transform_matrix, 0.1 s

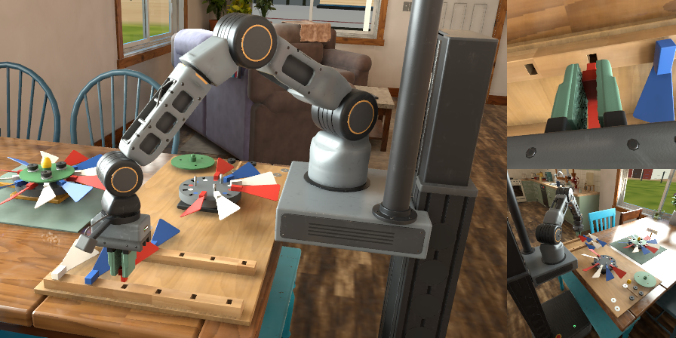R 449 353 841, 0 4 -100, 100 1 0, 13. Base. Camera 78 1111 1353, 15 -92 -35, -98 -18 4
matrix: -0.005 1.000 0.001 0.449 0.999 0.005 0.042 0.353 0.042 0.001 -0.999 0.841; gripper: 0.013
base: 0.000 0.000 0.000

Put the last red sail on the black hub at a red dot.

matrix: -0.031 1.000 0.000 0.450 0.999 0.031 0.041 0.344 0.041 0.001 -0.999 0.877; gripper: 0.000
